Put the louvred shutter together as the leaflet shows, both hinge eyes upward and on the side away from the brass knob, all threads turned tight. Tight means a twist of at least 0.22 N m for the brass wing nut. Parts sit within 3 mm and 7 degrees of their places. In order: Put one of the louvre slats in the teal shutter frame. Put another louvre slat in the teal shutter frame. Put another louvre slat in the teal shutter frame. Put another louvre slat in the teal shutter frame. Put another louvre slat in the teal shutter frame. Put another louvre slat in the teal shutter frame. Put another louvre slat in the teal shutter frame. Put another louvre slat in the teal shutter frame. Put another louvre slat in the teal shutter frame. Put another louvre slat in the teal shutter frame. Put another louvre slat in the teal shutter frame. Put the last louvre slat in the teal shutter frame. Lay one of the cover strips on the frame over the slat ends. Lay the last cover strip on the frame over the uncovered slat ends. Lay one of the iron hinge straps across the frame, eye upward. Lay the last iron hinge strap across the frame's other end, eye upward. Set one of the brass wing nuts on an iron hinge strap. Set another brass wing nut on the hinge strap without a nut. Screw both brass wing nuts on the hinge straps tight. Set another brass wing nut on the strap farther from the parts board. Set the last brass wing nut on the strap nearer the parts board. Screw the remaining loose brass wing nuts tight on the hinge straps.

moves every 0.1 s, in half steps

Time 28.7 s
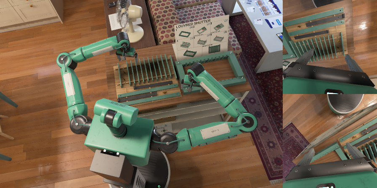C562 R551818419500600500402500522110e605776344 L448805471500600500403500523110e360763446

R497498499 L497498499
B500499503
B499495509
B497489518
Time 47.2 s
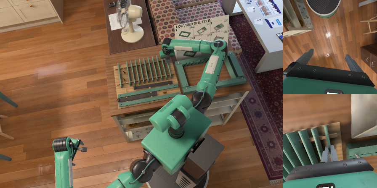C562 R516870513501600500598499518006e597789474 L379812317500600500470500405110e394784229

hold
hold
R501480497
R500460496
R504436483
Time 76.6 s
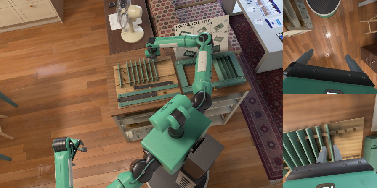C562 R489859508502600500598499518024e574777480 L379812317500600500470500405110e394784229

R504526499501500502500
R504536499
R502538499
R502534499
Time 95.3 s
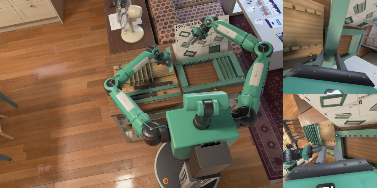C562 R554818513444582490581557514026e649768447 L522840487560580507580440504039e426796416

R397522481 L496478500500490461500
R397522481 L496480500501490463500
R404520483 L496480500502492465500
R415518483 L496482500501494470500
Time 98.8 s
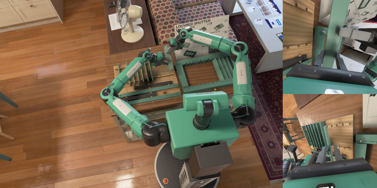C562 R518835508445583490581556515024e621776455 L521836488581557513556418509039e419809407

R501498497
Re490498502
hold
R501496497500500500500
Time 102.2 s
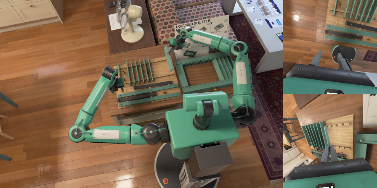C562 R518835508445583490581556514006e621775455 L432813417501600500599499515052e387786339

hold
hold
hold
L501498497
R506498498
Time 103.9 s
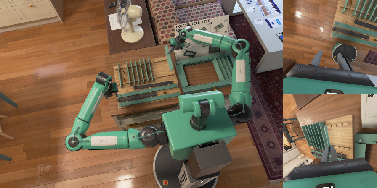C562 R518835508445583490582556514006e623773459 L422813408500600500598500522052e384786327

R555498503500506500500 B501505518
R560498505500508500500 B501505519
R562498505500508500500 B501505520
R564496506500508500500 B501505520
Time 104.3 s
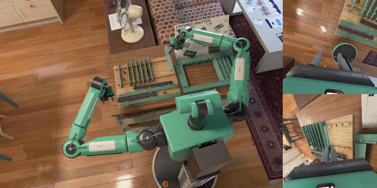C562 R518835508445583490582556514006e624773460 L416813400500600500596500527052e383786318

R569500506498508501500 B501506521
R569498506500508500500 B502506522
R570498506500508500500 B502506522
R571498508500510500500e552494480 B501506523
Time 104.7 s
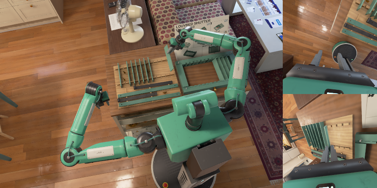C562 R518835508445583490581556514006e626773462 L409813392500600500594500533052e381786307

R573500507500510500500 B501507524
R575496506500510500500 B502507525
R576496508500508500500 B502507524
R578500509500508500500 B501506525
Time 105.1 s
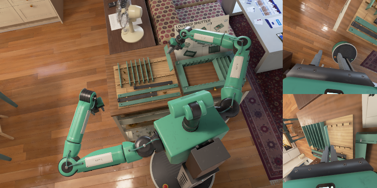C562 R518835508445583490581556514006e626772463 L402813381500600500592500540052e380786295

R580500508500510500500 B501506525
R581498504500510500500 B502507526
R579498507498510501500 B502507525
R576498508500510500500e554500473 B501507525
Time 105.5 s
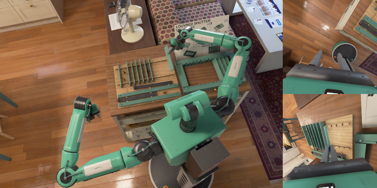C562 R519835508444582490581557514006e627774463 L396813370500600500588500547052e380786283

R577498507500510500500 B501507526
R577498505500510500500 B502507526
R575500506499510498500 B502506525
R574500509499510498500 B501506524
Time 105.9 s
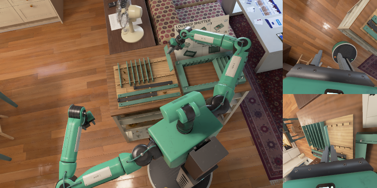C562 R518835508445583490581556514006e626775463 L390813358500600500585500553052e381786270

R574498509500510500500 B501507524
R575498506500508500500 B501507524
R570498506500508500500 B501506523
R567498507500508500500 B501506522
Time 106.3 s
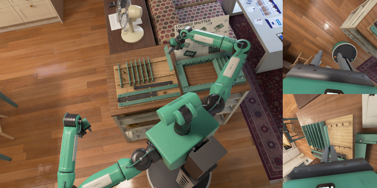C562 R518835508445583490581556515006e626779462 L386813348500600500581500559052e383786258

R567498507500508500500 B502506521
R564498506500508500500 B502505521
R560498505500508500500 B501505520
R558498506500508500500 B501505519
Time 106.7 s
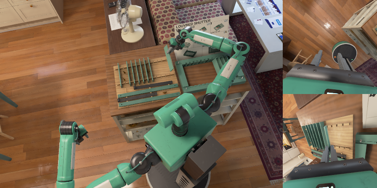C562 R518835508445583490581556515006e625783460 L383813337500600500577500564052e386786248

R555498505500508500500 B501505518
R553498504500506500500 B501505518
R549500505500506500500 B501505516
R544498505500506500500 B501504515
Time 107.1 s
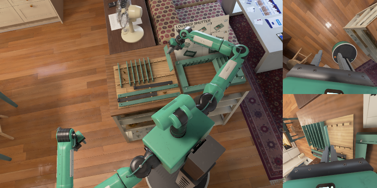C562 R518835508445583490581556515006e624787459 L381813329500600500574500568052e388786239

R542498504500506500500 B501503514
R539498502500504500500 B501503513
R535498502500504500500 B501503511
R530498501500504500500 B500503510
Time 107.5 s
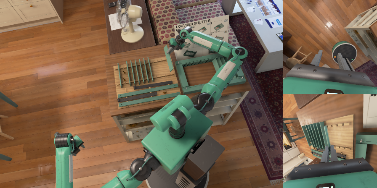C562 R518835508445583490581556515006e623789457 L379813322500600500571500571052e390786233

R526498501 B500502508
R522498502500502500500 B501502507
R518498502 B501502506
R513500501500502500500 B500501505
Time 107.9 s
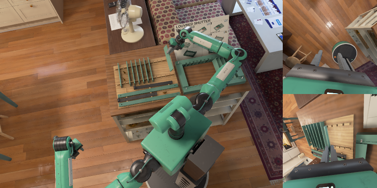C562 R518835508445583489581556515006e622791457 L379813318500600500569500572052e391786230

R510498498500502500500
B500501501
R504498499
hold
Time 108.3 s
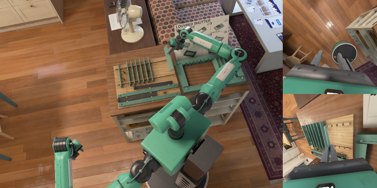C562 R518835508445583490581556515006e622792456 L379813317500600500569500573052e392786229

hold
hold
hold
R522500496
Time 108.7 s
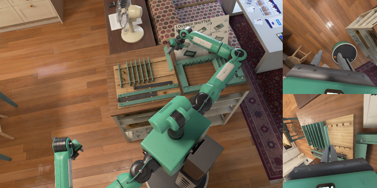C562 R518835508445583489581556515006e622792456 L379813317500600500569500573052e392786229

R547504493
R581510489
R610514485
R626518483e561548424
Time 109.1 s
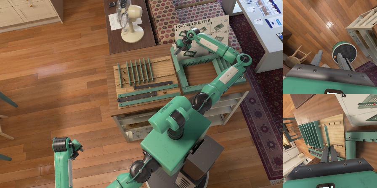C562 R534838506445583490581556515006e631797447 L378813317500600500569500573052e392786229

R628518482501500502500
R628518482
R629518484
R629518484e532532432
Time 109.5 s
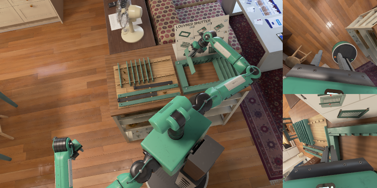C562 R561842503444582490581557515006e642806430 L379813317500600500569500573052e392786229

R630518483e527528436
R629518484500500500500e524520440
R630518483e520514445
R630518483e516512451
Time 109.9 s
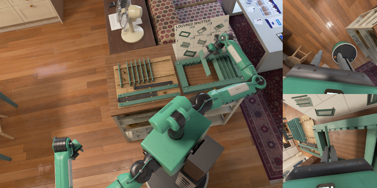C562 R589846500444582490581557514006e647811416 L379813317500600500569500573052e391786229

R629518484500500500500e512508459
R620520485e510504469
R608522485e507502474
R572532488e504506482
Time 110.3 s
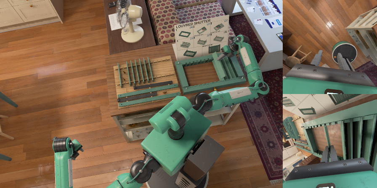C562 R614850496443582490581558514006e650812409 L379813317500600500569500573052e391786229

R534542489500500500500
R505540492
R492530495
R490514497
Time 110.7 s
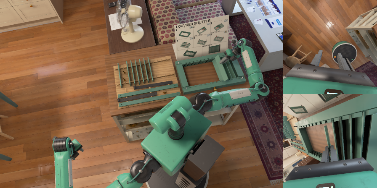C562 R618858495443582490581558514006e650814407 L379813317500600500569500573052e391786229

hold
R501498497
hold
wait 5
R499498496
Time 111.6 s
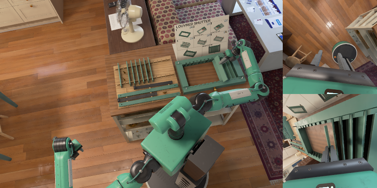C562 R617859495443582490581557514006e650814407 L379813317500600500569500573052e391786229

hold
hold
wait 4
R496500508
R493504515501502497500
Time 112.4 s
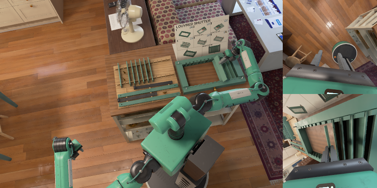C562 R616859496443582490581557514006e650814407 L379813317500600500569500573052e391786229

R492506518
R492506514499500498500
R492506507e495504510
R492508501e496510501
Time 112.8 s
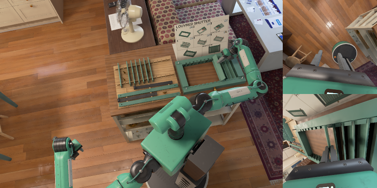C562 R615861498445583490582556514006e649814411 L378813317500600500569500573052e391786229

R494510496
R492512496
R492512496
R490510497
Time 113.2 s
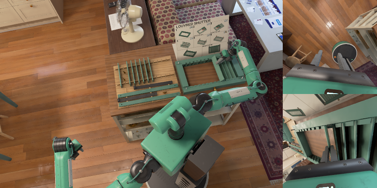C562 R613864498445583490582556514006e649815410 L379813317500600500569500573052e391786229

R485518495
R481526494
R481526494
R483522496
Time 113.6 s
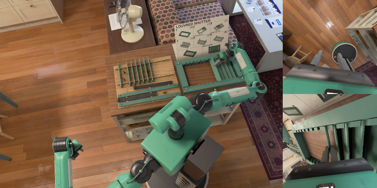C562 R609869498445583490582556514006e648816410 L379813317500600500569500573052e391786229

R490512495
hold
R499498498
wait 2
R499498498500500500510
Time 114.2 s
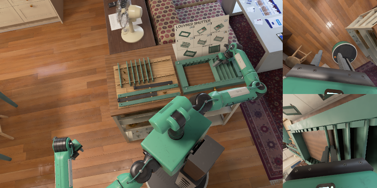C562 R608871497445583490582556514006e648816410 L379813317500600500569500573052e391786229

R499498498500500500506
hold
hold
R508490499e499506496
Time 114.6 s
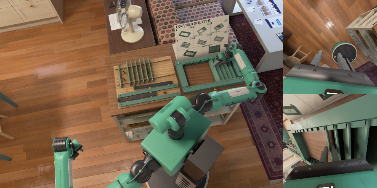C562 R608871497445583490582556514012e648816411 L379813317500600500569500573052e391786229

R517476500
R522460502502500499512
R523448504
R502450506500500496500
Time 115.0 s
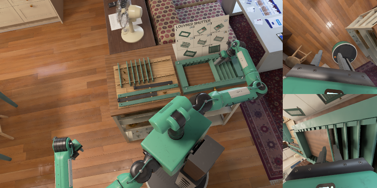C562 R611865498445583491582556514024e649814410 L379813317500600500569500573052e391786229

R466464506502500493500e500490511
R429480505502500489500e496492518
R401490505501500487500e493490526
R386494502501500485500e489486538
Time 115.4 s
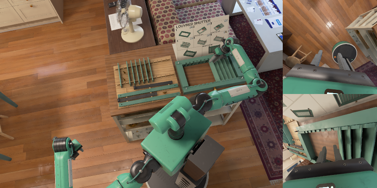C562 R599859500452587492586549515024e648812414 L379813317500600500569500573052e391786229

R382496504503500486500e486478548
R382494504503500486500e482472556
R382494504503500484500e474472567
R382494506503500486500e466470575
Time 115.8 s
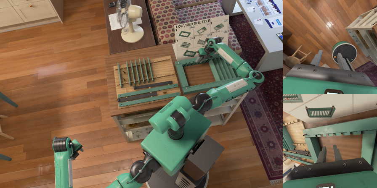C562 R573858501462592493591539516024e644807426 L379813317500600500569500573052e391786229

R382496506503500486500e456466583
R382496506503500486500e451458585
R382494506503500486500e436456592
R384494503503500484500
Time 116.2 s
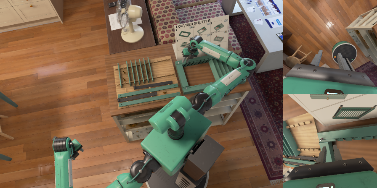C562 R547858503472596495594528517024e633798444 L379813317500600500569500573052e391786229

R384494505503500484500
R384494505503500486500
R382494506503500486500
R382492506503500486500
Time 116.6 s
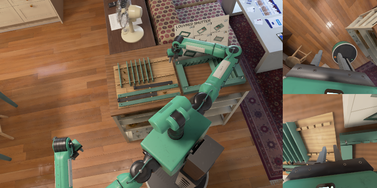C562 R522857504483599497597517517024e613788463 L378813317500600500569500573052e391786229

R382492506503500486500e376452568
R384492505503500486500e371458559
R385492507503500486500e363464549
R393498504503500486500
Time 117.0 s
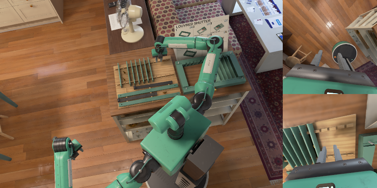C562 R497856506494600498598506517024e586780476 L378813317500600500569500573052e392786229

R406502505504500488500
R430508503504500492500
R462516501500500496500
R485514499
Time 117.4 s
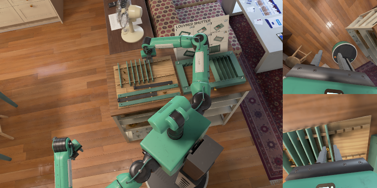C562 R481858507501600500598499517024e567778480 L378813317500600500569500573052e392786229

hold
hold
hold
hold
hold
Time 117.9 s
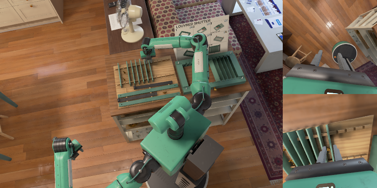C562 R480859506501600500598499517024e566778480 L378813317500600500569500573052e392786229

hold
hold
R503498501
hold
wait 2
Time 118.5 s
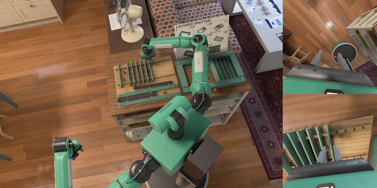C562 R480859507501600500598499517024e566778480 L378813317500600500569500573052e392786229

R504512499
R504526499501502502500
R504536500
R504538499501500502500
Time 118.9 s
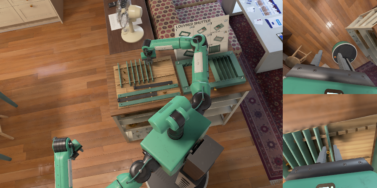C562 R481865507500600500599500517024e566780480 L378813317500600500569500573052e392786229

R502534499
R502524499
R502510499
hold
